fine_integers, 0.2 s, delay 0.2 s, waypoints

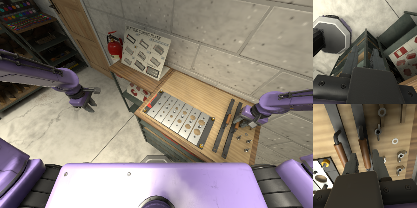R 340 -469 75, 0 0 -100, -57 -82 0, 32. L 409 354 130, -1 0 -100, 100 -4 -1, 28. Base. Head 0 58. Camera 120 0 630, 53 0 -85, 0 -100 0
34026,-46925,7529,29958,-9433,-26,3191,40889,35402,13035,-22610,-21766,69,2828,0,0,0,-25,10115

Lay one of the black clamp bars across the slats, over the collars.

34033,-47032,5915,30043,-9467,-31,3191,40865,35381,13054,-22514,-21889,7,2828,0,0,7,-26,10113
